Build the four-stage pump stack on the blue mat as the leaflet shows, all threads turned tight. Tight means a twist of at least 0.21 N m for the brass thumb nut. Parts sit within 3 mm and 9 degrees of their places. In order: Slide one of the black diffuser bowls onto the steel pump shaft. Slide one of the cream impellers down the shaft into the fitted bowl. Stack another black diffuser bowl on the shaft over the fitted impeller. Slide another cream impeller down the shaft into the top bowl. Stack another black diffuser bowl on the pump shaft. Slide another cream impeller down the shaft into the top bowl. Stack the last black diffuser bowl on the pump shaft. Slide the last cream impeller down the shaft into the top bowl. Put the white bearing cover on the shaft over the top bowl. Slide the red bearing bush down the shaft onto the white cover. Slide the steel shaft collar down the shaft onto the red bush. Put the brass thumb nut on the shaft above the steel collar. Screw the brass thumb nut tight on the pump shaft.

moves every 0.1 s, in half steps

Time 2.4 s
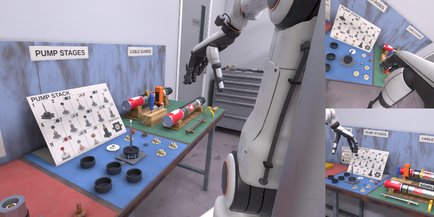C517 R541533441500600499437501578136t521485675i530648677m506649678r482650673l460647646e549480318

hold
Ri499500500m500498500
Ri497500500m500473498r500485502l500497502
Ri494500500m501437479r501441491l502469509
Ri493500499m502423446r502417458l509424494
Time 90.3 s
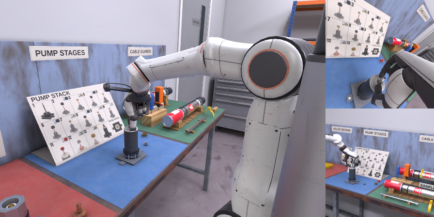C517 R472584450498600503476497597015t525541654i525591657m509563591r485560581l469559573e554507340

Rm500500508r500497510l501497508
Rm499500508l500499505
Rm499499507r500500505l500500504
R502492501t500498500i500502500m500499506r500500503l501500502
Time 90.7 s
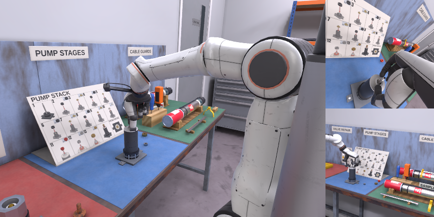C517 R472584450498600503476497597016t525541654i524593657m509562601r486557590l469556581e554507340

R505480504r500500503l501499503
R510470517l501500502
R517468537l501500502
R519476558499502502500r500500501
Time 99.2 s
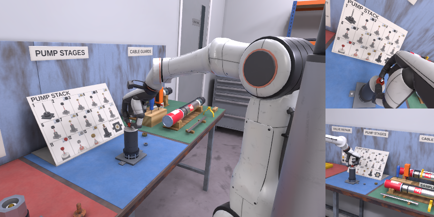C517 R471583450490599496438496578009t525545654i525587656m509564589r486561580l469560572e553507341

hold
Rt500504498i501496498
Rt500501500i500498500
Rt500499500i500501500
Rt500499500
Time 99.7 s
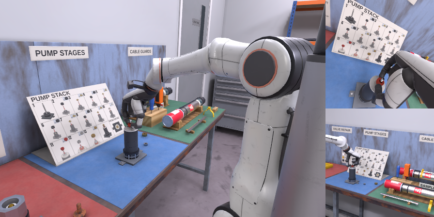C517 R471583450490599496438496578011t524543655i525588657m509564589r486561580l469560572e553507341

Rt500498500i500502500
Rt500498500i500502500
Rt500495501i499506500m500499502r500499502l500499502
Rt500497500m500499508r500498506l500500504
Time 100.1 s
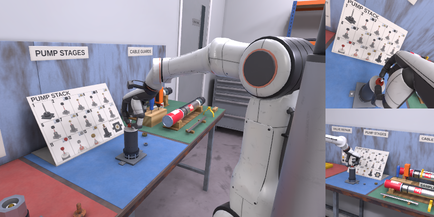C517 R471583450490599496438496578017t524540655i524592657m509563590r486560581l469559573e553507341

Rm500497511r500498505l500498505
Rm500498510r500498509l501497508
R502498501m499500508
R504488502r500499506l501500503
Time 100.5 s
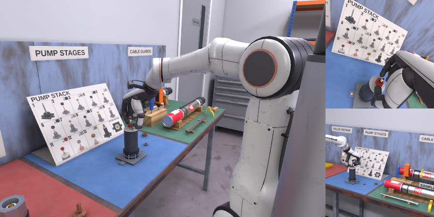C517 R471582450490599496438497578018t524539654i524594657m509561603r486557591l469556582e553507341

R507478505t500501500i500499499m500501503r500500504l501499503
R514472519501500498500t500504499i501497498m500501500r500500501l501499502
R521474533t500502500i500498500m500500501r500500501l501499502
R529488545501500498500t500502500i500498500m500500501
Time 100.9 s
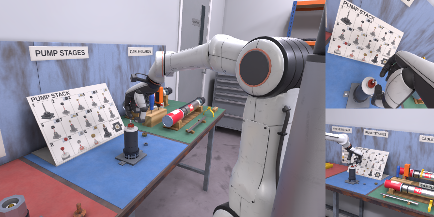C517 R474577456491599497438497578015t524541654i524593656m509562605r486557593l470555584e553507343

R534506553503500499500t500503499i500496499m500500497r500501497l500501497
R533530555503500497500t500499500i500499500m500500501r500500501l500500501
R532550553504500495500i500501501r500500501
R527572548504500495500
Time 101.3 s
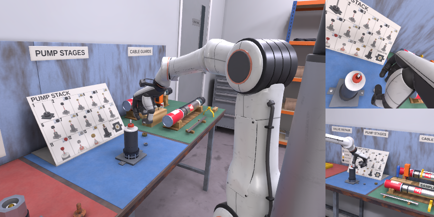C517 R481585468493600498437497578015t524541654i524592657m509561605r486557594l470555585e550507350

R523584542504500495500
R518592536504502495500
R512590529506502496500
R508584523
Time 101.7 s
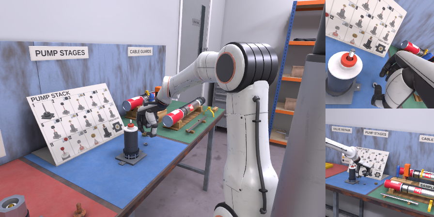C517 R485605475496600500438497578015t524541654i524593657m509561606r486557594l470555585e547509359

R504570517505500498500
R502554512
R500536506
R499516502
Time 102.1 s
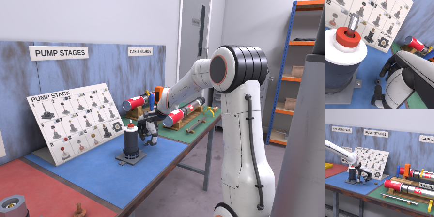C517 R485616478497600502437497578015t524541654i524593657m509561606r486557594l470555585e545511365

hold
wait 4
R501498498
hold
R501496498
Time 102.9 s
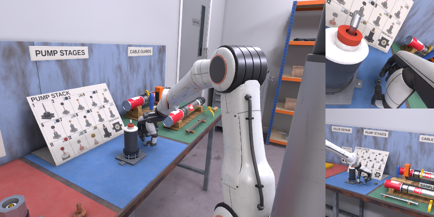C517 R485616478497600502438496578015t524541654i524593657m509561606r486557594l470555585e544511365

hold
R501498498
hold
R499502502
R500506506499500502500
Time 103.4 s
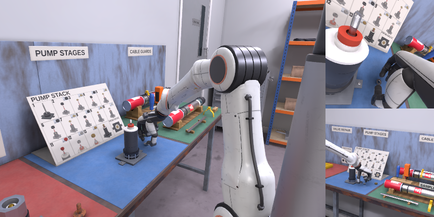C517 R485616478497600502438496578015t524541654i524593657m509561606r486557594l470555585e544511365

R501510509t500502500i500498499
R502514505t500504499i500496498m500500497r500500497l500500497
R501516503t500501500i500499499m500501500r499500500l500500499
R500512500t500502499i500498499m500500498r500500498l500500499
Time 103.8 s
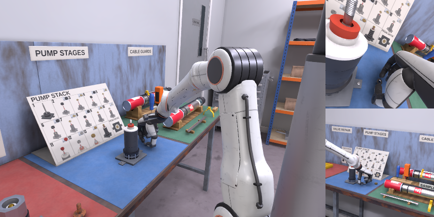C517 R484619480496600502438496578012t524543654i525591656m509562604r486557592l470555583e544511368

R501506498t500502500i500498500m500500495r500500496l501501496
R501500498500500500500m500500495l501501496
R501498498t500502500i500498500m500500495r500500496l501501496
Rt500499501i500501501m500500503r500500503l500499504
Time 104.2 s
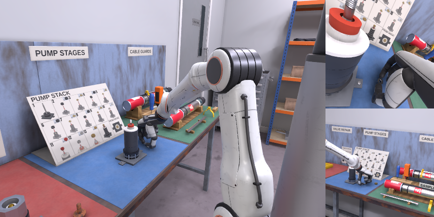C517 R484620480496600501438496578009t524545654i525589656m509562599r486557588l470557579e544512369

Rm500502505r500500503l500498504
Rt500503501i500496501m500500507r500500505l500499505
Rt500505500
Ri501495500
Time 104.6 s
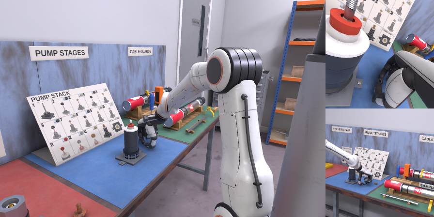C517 R484620480496600501438496578006t524547655i525587657m509562605r486557593l470555584e544512368

Rt500499500i501495500
Rt500500499i500497498m500500499l501500499
Rt500502498i500497497m500500496r500500496l501501496
Ri500498498m500499495
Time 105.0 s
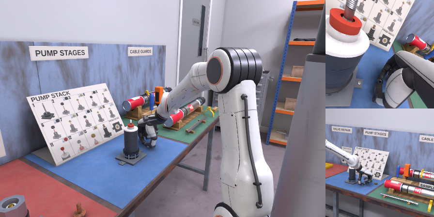C517 R484620480496600501438496578005t524547654i525584656m509561604r486557592l470555583e544512368

Rt501505499i501497500m500500495r500500496l501501496
Rt501504499m500500495r500500496l501501496
Rm500500495r500500496
Ri500497498m500500496r500501496l500501497
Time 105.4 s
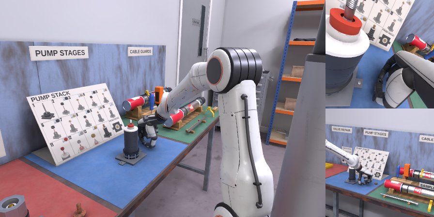C517 R484620480496600502438496578004t525548654i526584657m509561597r486557587l470557578e544512368

R501494498m500500496r499501496l500501497
R501484498
R502464494m500501497r499502498l500501498
R503444488
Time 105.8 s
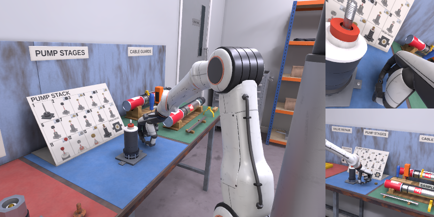C517 R484618479496600502438496578004t525548654i525584656m509561593r486558583l470558575e544511367

R501426481
R499412471m500501499r500501499
R497404466
R496404464
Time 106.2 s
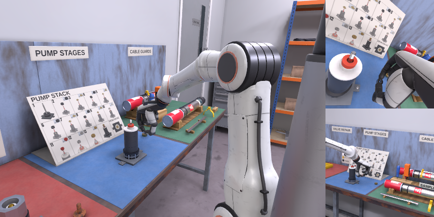C517 R484598474496600502438496578005t525548654i525584656m509563591r486560582l469559574e548508356

R492408462
R487410458
R477418451
R469434444
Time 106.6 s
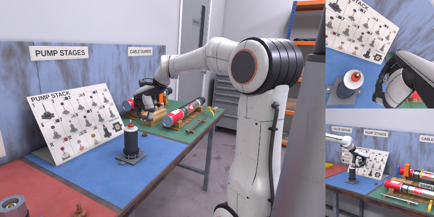C517 R481579465496600502438496578005t525548654i525584656m509563591r486560582l469559574e551507347

R464454441
R460472440
R465488448
R475498466
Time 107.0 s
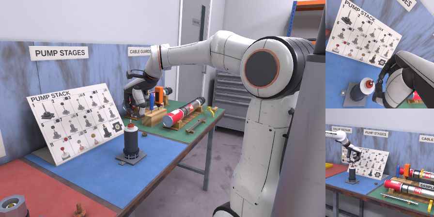C517 R473572452497600502438496578005t525548654i525584656m509563591r486560582l469559574e554507340

R486502481
hold
R501500498
hold
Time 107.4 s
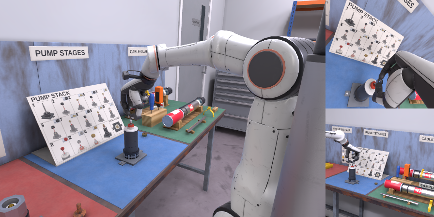C517 R471573450497600502438496578005t525548654i525584656m509563591r486560582l469559574e555507339

hold
hold
hold
R502500501
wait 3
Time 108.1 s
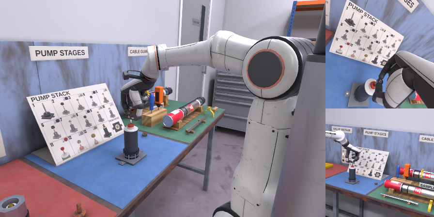C517 R471573450496600502438497578005t525548654i525584656m509563591r486560582l469559574e554507339

R500502500499500497500
R498504499498500495500
R498508499500500496500
R500510500
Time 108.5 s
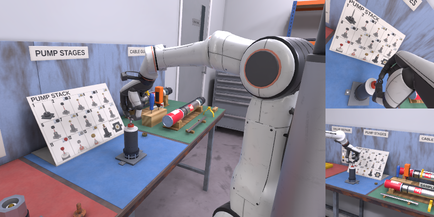C517 R471575450499600501438499578005t525548654i525584656m509563591r486560582l469559574e554507341

R503512499
R503512499
R501514498
R500518500
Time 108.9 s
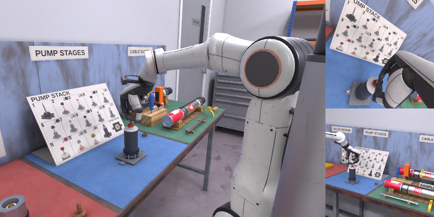C517 R471577450499600501438499578005t525548654i525584656m509563591r486560582l469559574e554507341

R500516500
R503510499
R503506499
R502504501
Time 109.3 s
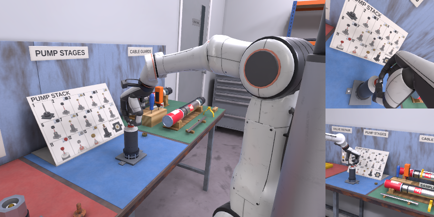C517 R471580450499600501438499578005t525548654i525584656m509563591r486560582l469559574e554507341

hold
hold
R501498498
hold
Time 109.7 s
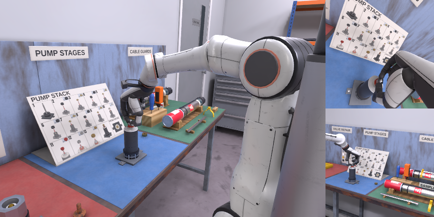C517 R471581450499600501438499578005t525548654i525584656m509563591r486560582l469559574e554507341

hold
hold
Rt500502500i500499500
Rt501500500i500499500
Rt500499500i500501500
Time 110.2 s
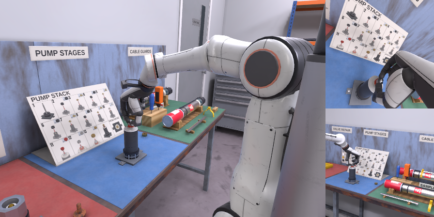C517 R471581450499600501438499578005t525548655i525585657m509563591r486560582l469559574e554507341

Rt500498500i500502500
Rt500498500i500503500
Rt500497500
Rt500496500i499505500m500499505r500498503l500498503
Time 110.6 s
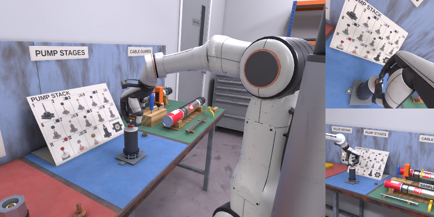C517 R471581450499600501438499578010t525544655i525588657m509563591r486560582l469559574e554507341

Rm500500508r500496505l501497504
Rm500499510r500498508l501497505
Rm500500508r500500506l501498504
Rm500499506r500501505l500500502
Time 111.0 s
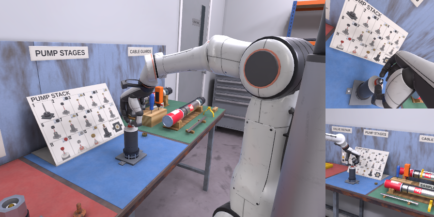C517 R471581450499600501438499578014t525542655i524592657m509562603r486557590l470555580e554507341

Rm500500503r500500503l501500503
R502492501t499495500i499504500r500500503
R503482503i499505500l501500503
R508474516500498500500m500500501
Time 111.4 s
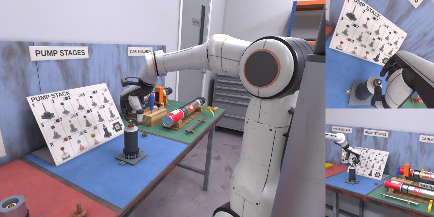C517 R471579451499600501438498578019t524538655i524595657m509562605r486557593l470555583e554507341

R513468536500496500500t500498500
R520474556498492499500
R524490573500488500500
R527510585500482500500
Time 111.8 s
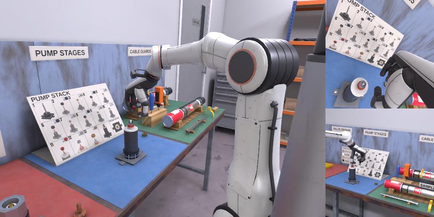C517 R476574464500600501432499573022t524536655i524597657m509562606r486557594l470555584e549507349

R526530589500478500500
R521548585500474500500
R517562579502472501500
R515568573502472501500
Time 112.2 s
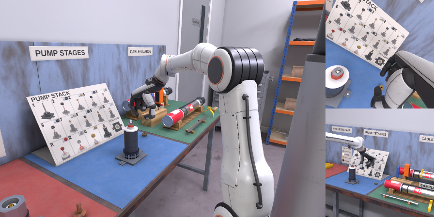C517 R480586482500600500418500557022t524536655i524597657m509562606r486557594l470555584e544511368

R512572570502472501500
R511576567502474501500
R510578563502478501500
R508576558501482498500
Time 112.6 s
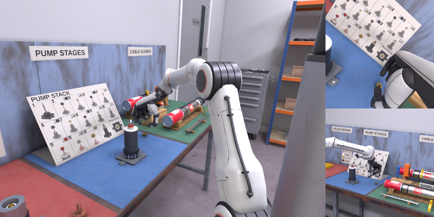C517 R482600496500600500409500542022t524536655i524597657m509562606r486557594l470555584e541521388

R503568549500488500500
R500556537502492501500
R500538520
R499520508
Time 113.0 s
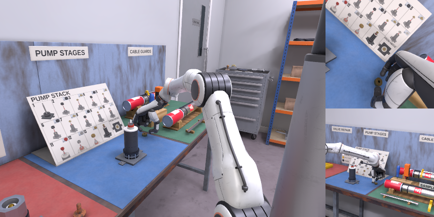C517 R482614504500600499407500536022t524536655i524597657m509562606r486557594l470555584e539529399

hold
hold
hold
R501498498
hold
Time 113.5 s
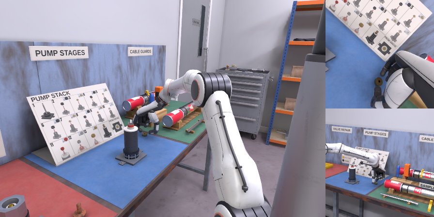C517 R482614505500600500407500536022t524536655i524597657m509562606r486557594l470555584e539529399

hold
R497504503
R492510508t500503500i500497499
R492518508500502500500t500504500m500500499r500500499
